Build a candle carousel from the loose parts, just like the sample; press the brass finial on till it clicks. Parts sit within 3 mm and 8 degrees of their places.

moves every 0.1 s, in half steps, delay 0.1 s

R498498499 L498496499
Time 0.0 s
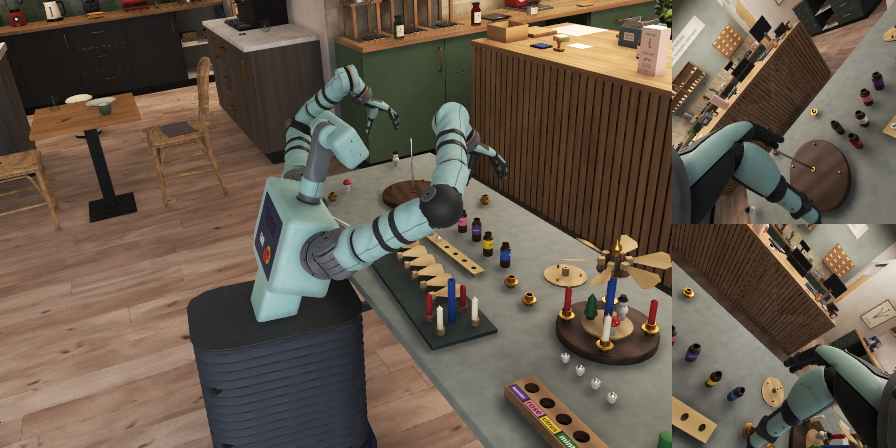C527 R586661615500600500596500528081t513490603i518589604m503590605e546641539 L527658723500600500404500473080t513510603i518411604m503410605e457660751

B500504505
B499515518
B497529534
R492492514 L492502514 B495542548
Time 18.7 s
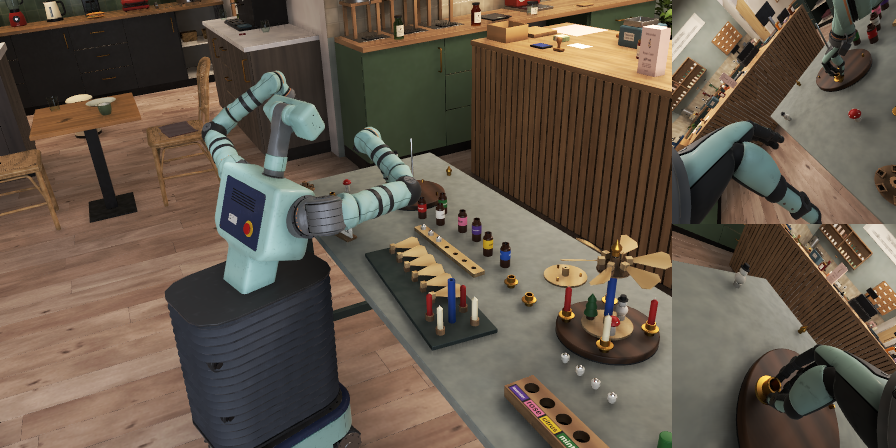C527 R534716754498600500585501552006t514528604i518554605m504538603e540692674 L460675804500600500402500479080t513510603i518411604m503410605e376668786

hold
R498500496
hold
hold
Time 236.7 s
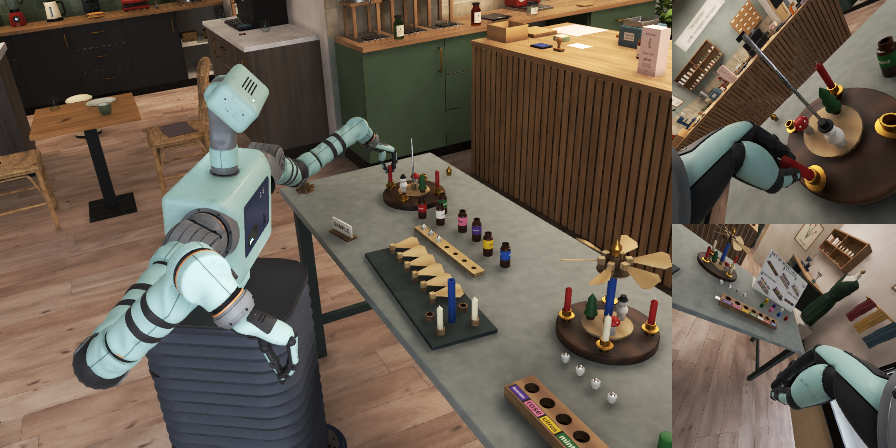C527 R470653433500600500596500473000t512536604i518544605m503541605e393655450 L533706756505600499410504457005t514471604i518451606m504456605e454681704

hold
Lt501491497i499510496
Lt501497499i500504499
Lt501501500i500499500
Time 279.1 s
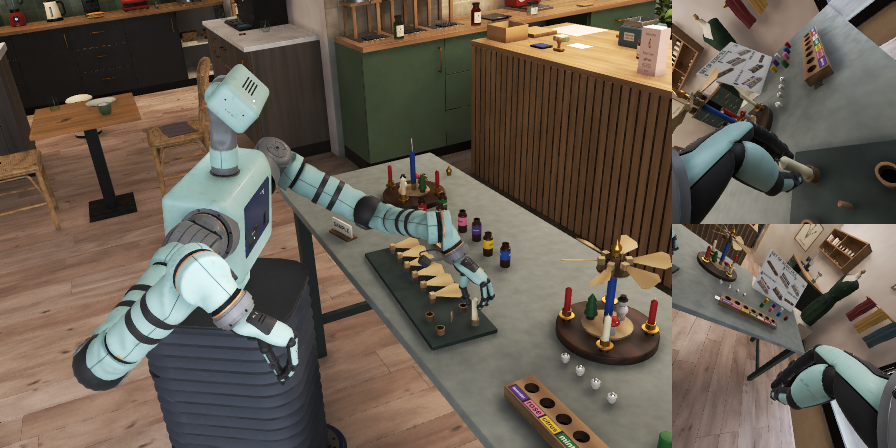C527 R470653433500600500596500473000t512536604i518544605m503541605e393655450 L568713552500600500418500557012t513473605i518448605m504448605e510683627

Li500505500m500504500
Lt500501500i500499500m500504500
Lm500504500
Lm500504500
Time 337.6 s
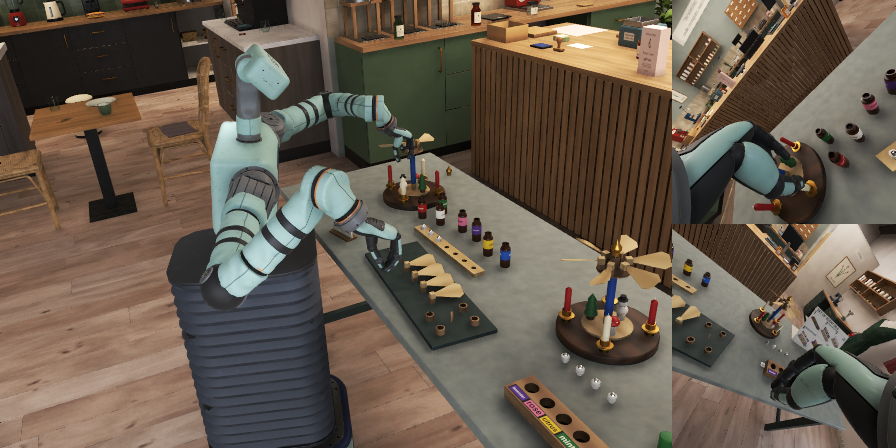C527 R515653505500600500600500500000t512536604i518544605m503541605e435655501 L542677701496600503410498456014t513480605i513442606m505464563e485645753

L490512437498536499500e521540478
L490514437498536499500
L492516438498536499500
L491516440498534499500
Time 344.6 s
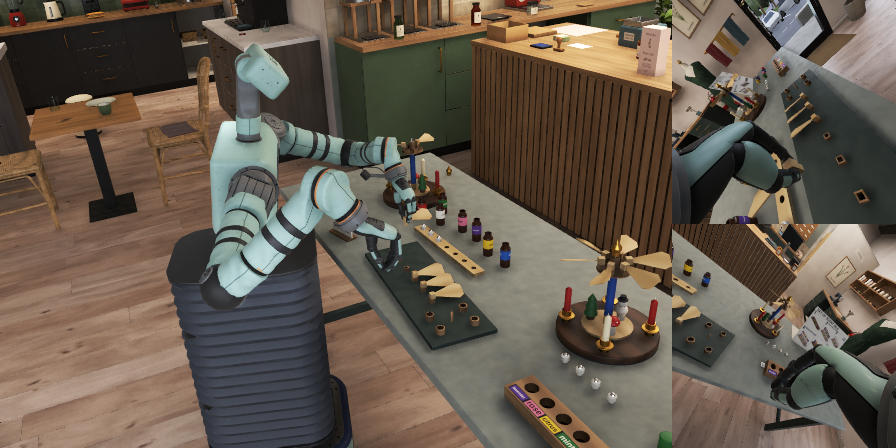C527 R515653505500600500600500500000t512536604i518544605m503541605e435655501 L537694645501600500440501580001t513471604i515451606m505462553e497674729

L512446595502468501500
L513448596500468500500e473460561
L512450597500468500500e469462561
L511452599502470501500e466458559
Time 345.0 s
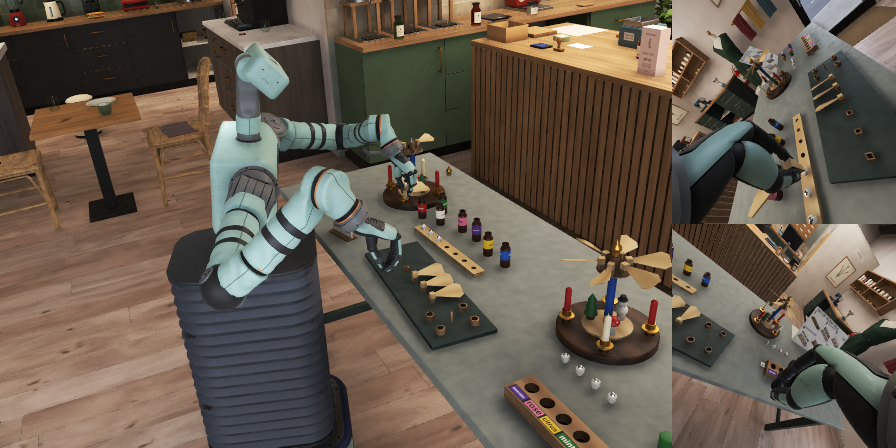C527 R515653505500600500600500500000t512536604i518544605m503541605e435655501 L540683666501600500423501563001t513471604i515451606m505462553e491665743

L511452599502470501500e463456555
L511454599500468500500e459458550
L511458599500468500500
L513458600500468500500
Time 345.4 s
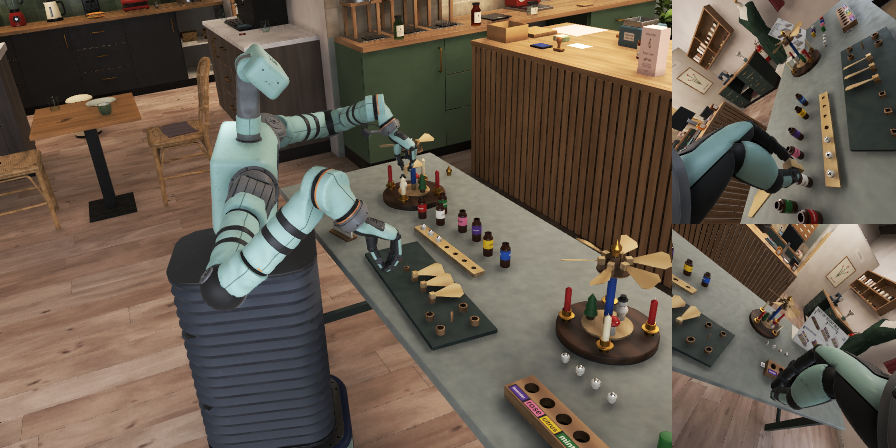C527 R515653505500600500600500500000t512536604i518544605m503541605e435655501 L543672690500600500409500540001t513471604i515451606m505462553e481655755

L513460600500468500500
L512464602502470501500
L513468603502470501500
L513470603501468498500e460478522
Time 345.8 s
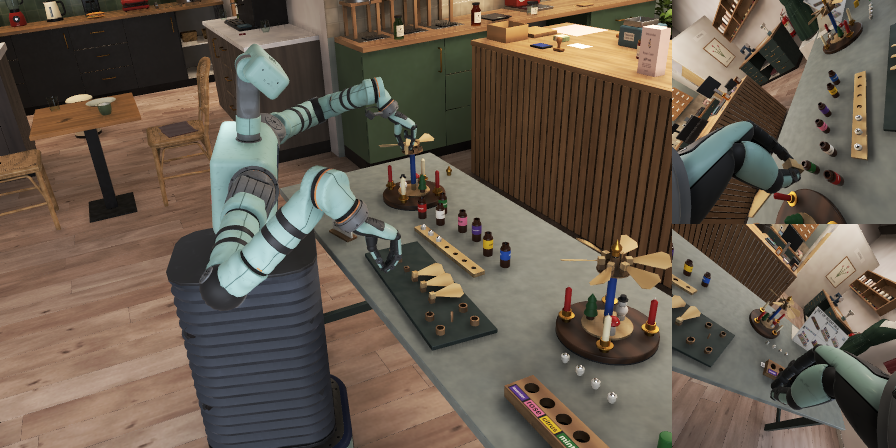C527 R515653505500600500600500500000t512536604i518544605m503541605e435655501 L546666710500600500402500521001t513471604i515451606m505462553e471647762

L511476603501468498500t503487496i501514495e466482517
L511482606502468501500
L513492607502468501500
L512502602503470499500
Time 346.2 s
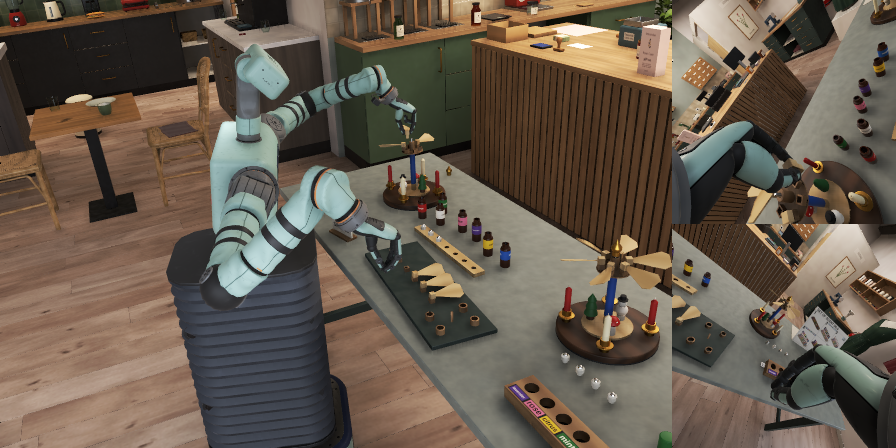C527 R515653505500600500600500500000t512536604i518544605m503541605e435655501 L549662733499600500400499496002t514471604i513451606m505462553e463643766

L510516586503474499500
L508528571501476498500
L505536548501480498500
L503538530501484498500
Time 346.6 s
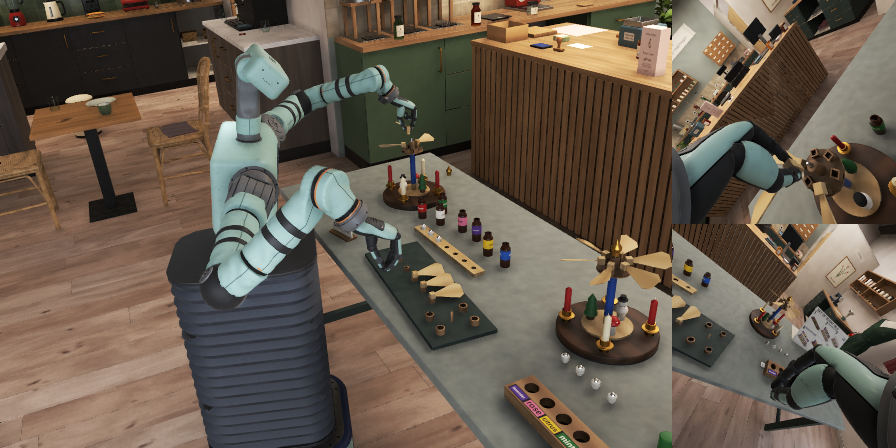C527 R515653505500600500600500500000t512536604i518544605m503541605e435655501 L551668749500600500402500478002t514471604i513451606m505463553e459643767

L499534516502488501500
L499526506502492501500
L499514502500496500500t500486495
hold
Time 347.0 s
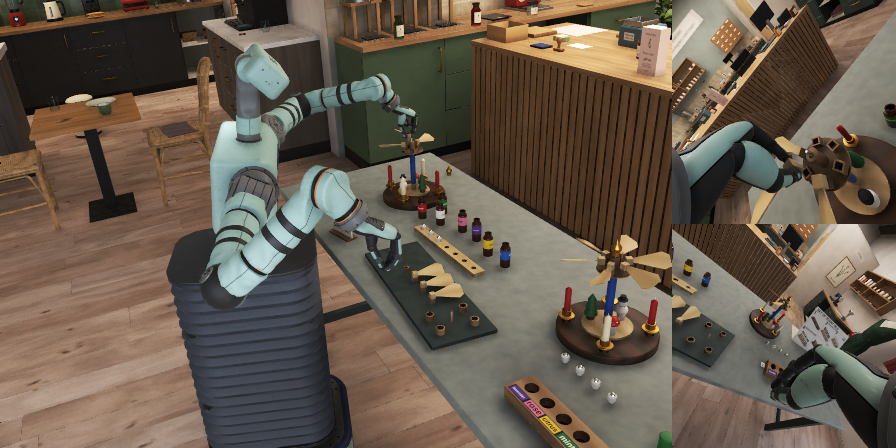C527 R515653505500600500600500500000t512536604i518544605m503541605e435655501 L551675752500600500404500472002t514471604i513451606m505463553e459645767

hold
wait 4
L498496499
hold
hold
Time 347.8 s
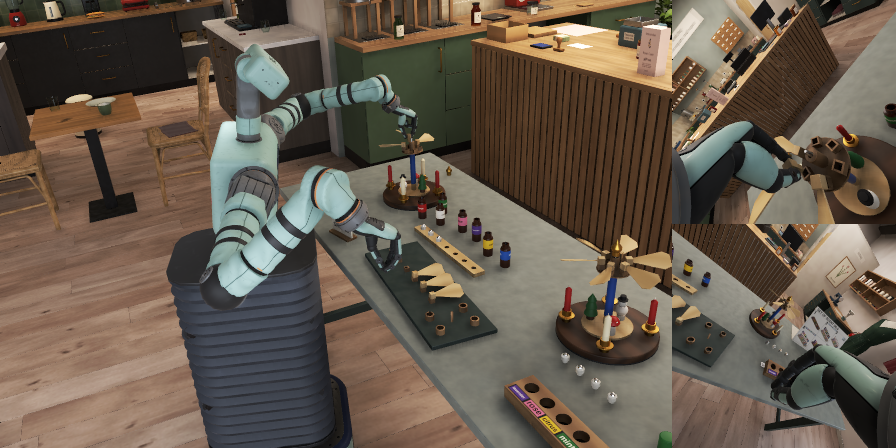C527 R515653505500600500600500500000t512536604i518544605m503541605e435655501 L551674751500600500404500472001t513471604i513451606m505463553e459645767

L497498501
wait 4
L497500501502500501500
L498504503502502504500
L498506503502504504500
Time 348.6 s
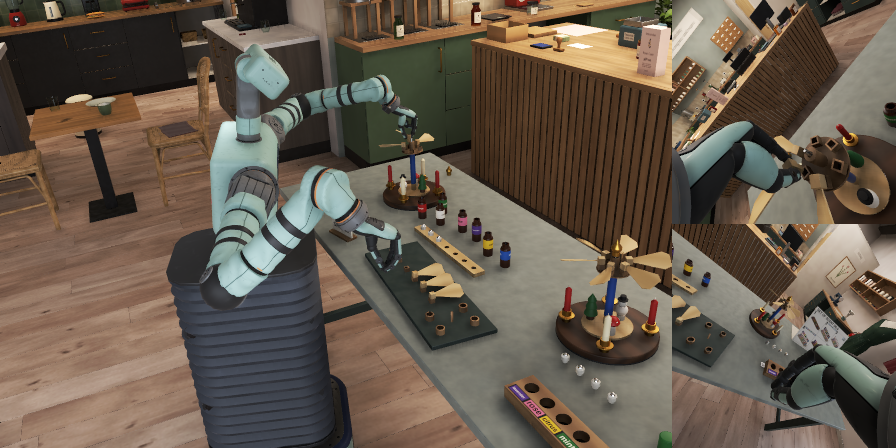C527 R515653505500600500600500500000t512536604i518544605m503541605e435655501 L551675752498600501404498472001t513471604i513451606m505463553e459646767

L497508501
L497508501
L497508501
L498508499
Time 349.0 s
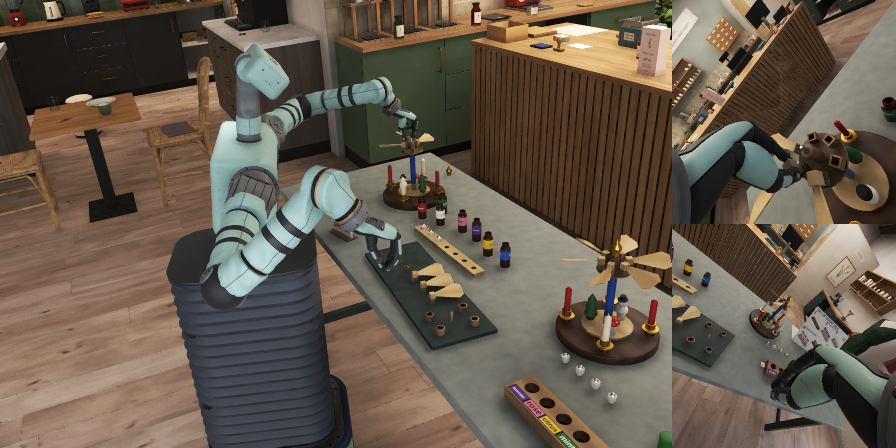C527 R515653505500600500600500500000t512536604i518544605m503541605e435655501 L551678752497600502404498473001t513471604i513451606m505463553e459646767

L498508499
L497508501
L497506501
hold
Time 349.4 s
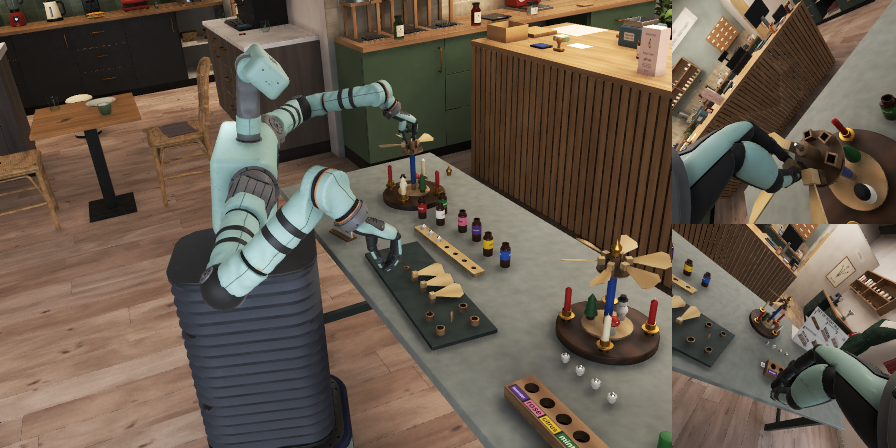C527 R515653505500600500600500500000t512536604i518544605m503541605e435655501 L551680752497600502404498473001t513471604i513451606m505463553e459647767

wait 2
Rt501501500i500501501m500499499
Rt500489502i501515503m501493491
Rt500476503i499525503m502490475
Rt498460500i498538499m502494464 Lt500487495i503515494
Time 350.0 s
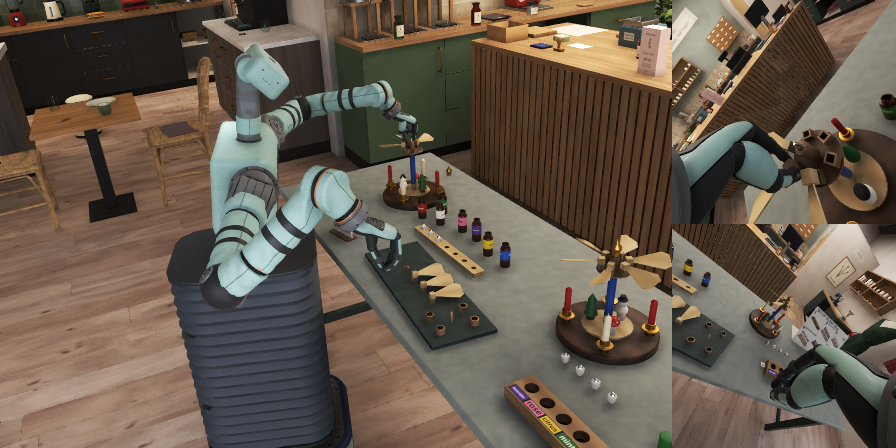C527 R515653505500600500600500500000t513532605i518551607m504537601e435655501 L551680752497600502404498473001t513471604i513451606m505463553e459647767

Rt500467499i496528498m501501469
Rt501475496i496521495m500504483
Rt501486497i496510497
Rm500502497
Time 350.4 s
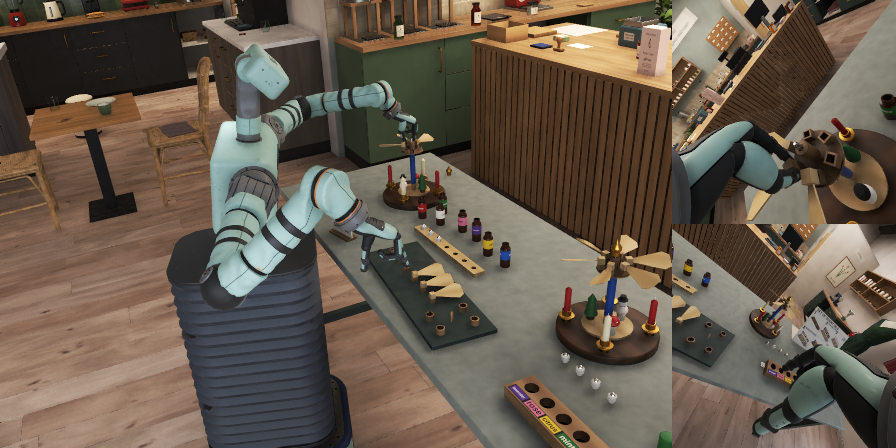C527 R515653505500600500600500500054t513494604i514585605m505535565e435655501 L551680752497600502404498473002t513471604i515451606m505463553e459647767

hold
Rm500501498 Lt500493498i500507497
Lt501500500i500501500
Lt500501500i500499500
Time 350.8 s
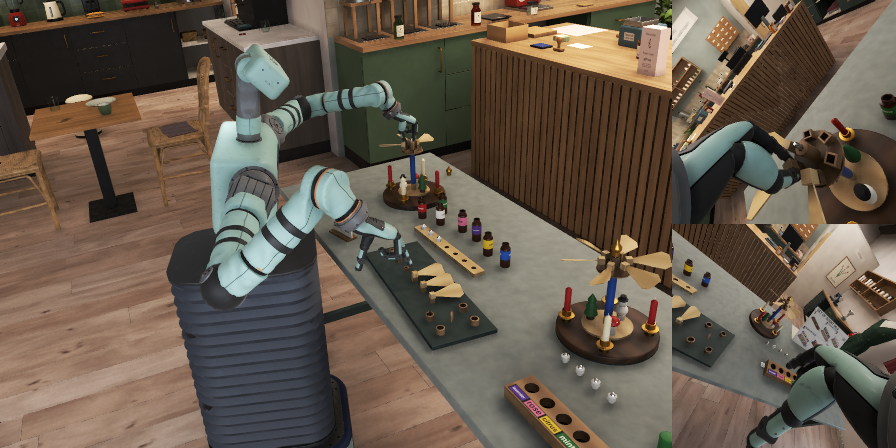C527 R515653505500600500600500500061t513490603i513589604m505536563e435655501 L551680752497600502404498473002t513471604i514451606m505463553e459647767

Lt500502500i500499500
Lt500502500i500498500
Lt500503500i500498500
Lt500504500i500495500m500500502
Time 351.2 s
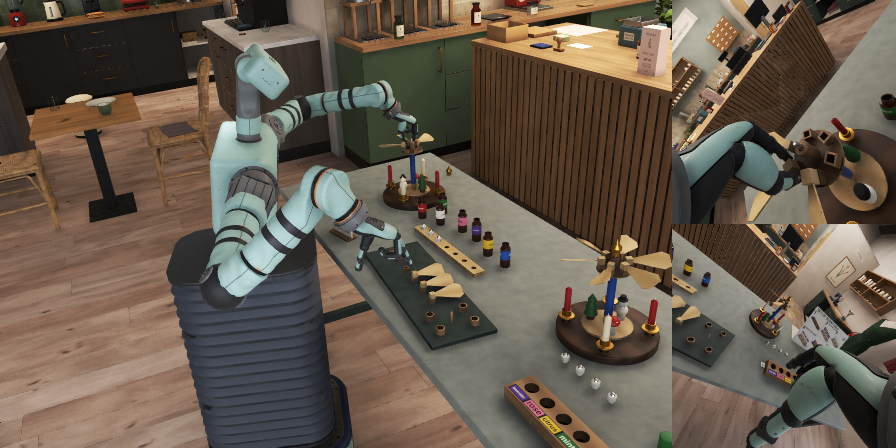C527 R515653505500600500600500500061t513490603i513589604m505536563e435655501 L551680752497600502404498473006t513474604i514448606m505463553e459647767

Lt500502500i499496500m500500505
Lt500501500
Lm500500505
R500502507500496500500t500505501i500495501 Li499500499m500500502
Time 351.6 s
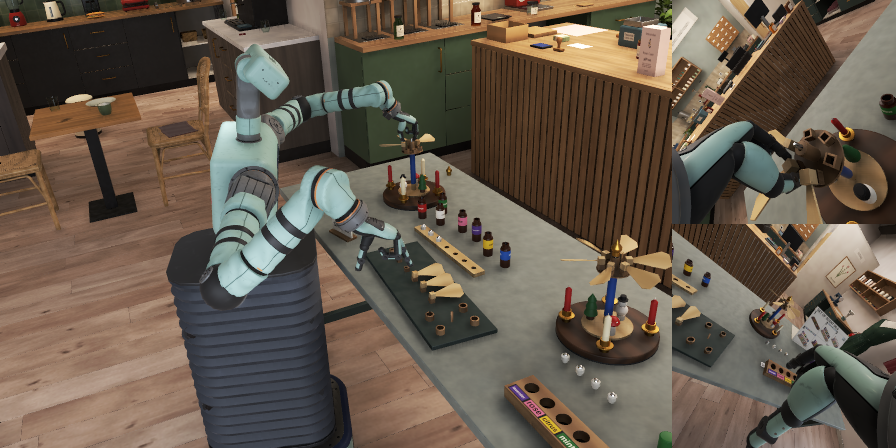C527 R515653505500600500600500500061t513490603i513589604m505536563e435655501 L551680752497600502404498473010t513477604i513444606m505463557e459647767

R505512518500488500500t500511501i500489501 L497494501m500500502
R511522531500478500500t500513501i500488501 L497484501m500500502
R517528544500468500500t500513500i500487500 L498470499
R519532552500464500500t500511500i500487500 L497460498500506500500m500500502
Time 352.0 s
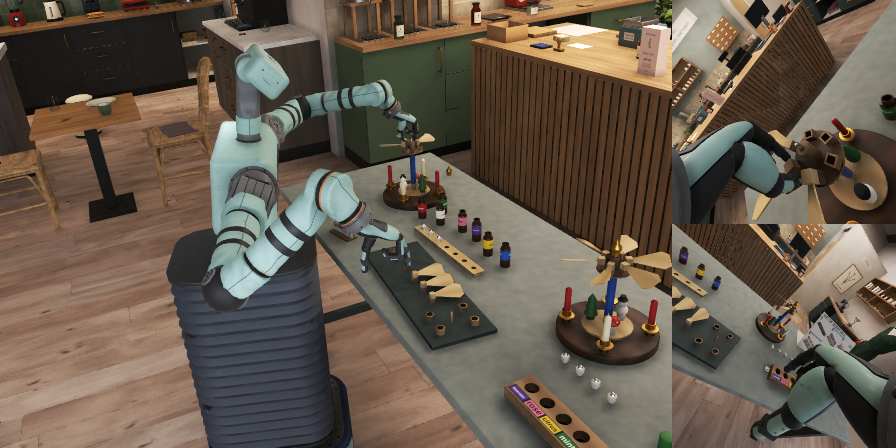C527 R517658511500600500599500516041t513502605i513576605m505536563e438658501 L551677752497600502404498473010t513477604i513445605m505463561e459646767

R521534553501462498500t500512500i500487500 L492452497500516500500
R521534553501462498500t500513500i500487500 L485446493498522499500
R521534553500464500500t500511500i500495500e532522506 L475444487498528499500e485484505
R521532553500464500500i500495500e536522506 L464448482498530499500
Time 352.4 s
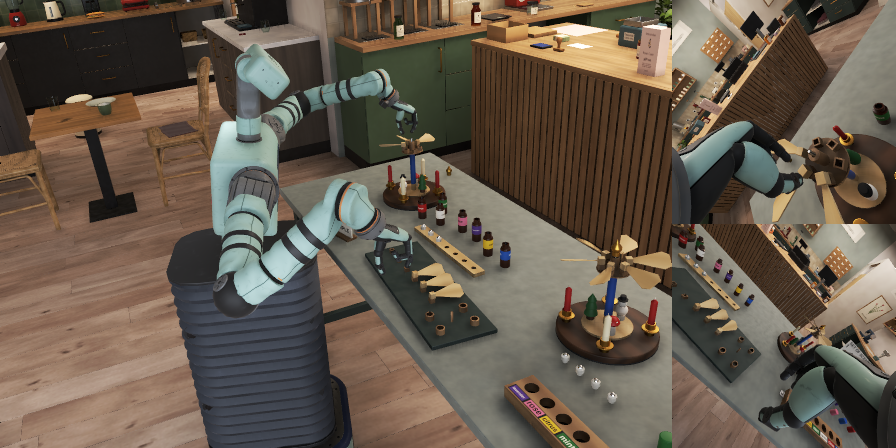C527 R522665522500600500592500540022t513515605i513562605m505536563e443662502 L549667750498600502401498486010t513477604i513444605m505463562e457642768

R522532556501462498500t500502500i500497500 L456454477498530499500m500501501
R520532555503462499500t500499500i500499500 L450462471497530501500
R521532553503464499500t500504499i500495499m500500499 L445468470497532501500
R524532553500464500500t500501500i500499500m500501500 L443476471497532501500
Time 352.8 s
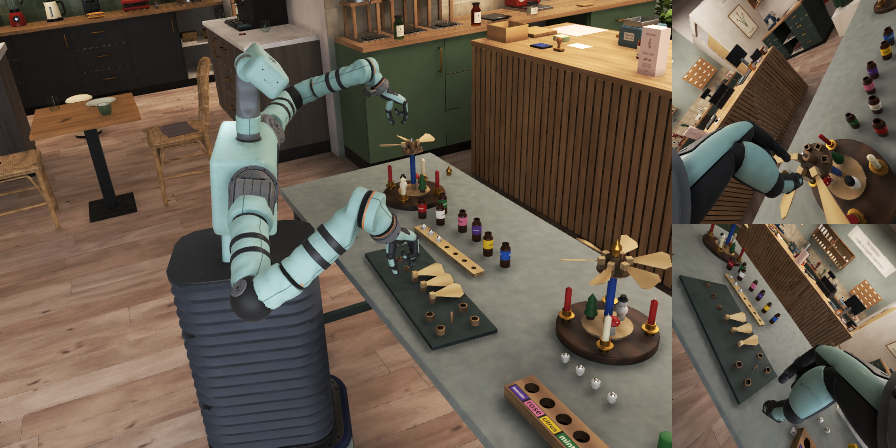C527 R527673534500600500577500564017t513518605i513560605m505536563e451666503 L539658745499600501400499509010t513477604i513444605m505464562e448635769

R523532554500464500500t500504500i500497500 L442482468497530501500e456478503
R521530553501464498500t500499500i500501500 L448488470497526501500e463492503
R521532553501462498500 L456494477497522501500
R521532553501464498500t500499500i500501500e553528524 L469496485499516502500
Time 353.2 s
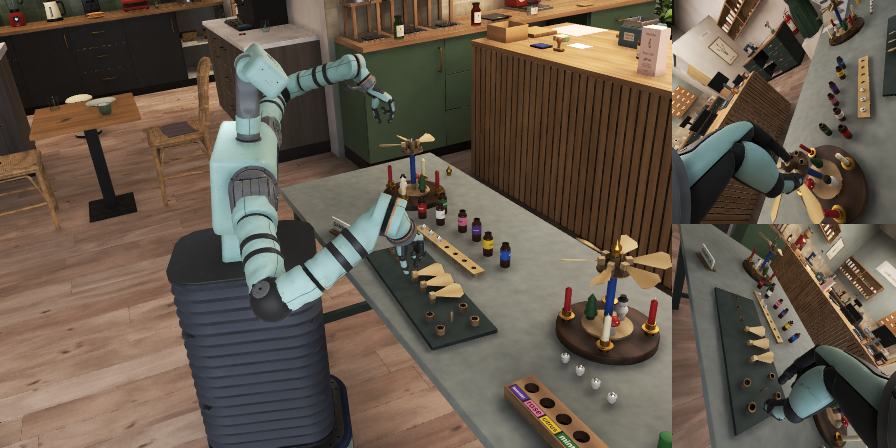C527 R533682547500600500552500585015t513520604i513558605m505537562e461669506 L527655737500600500405500532010t513477604i513444605m505464563e440633770

R523532554500464500500e554530527
R522534552500464500500m500499500
R522536552501464498500
R520536550501464498500
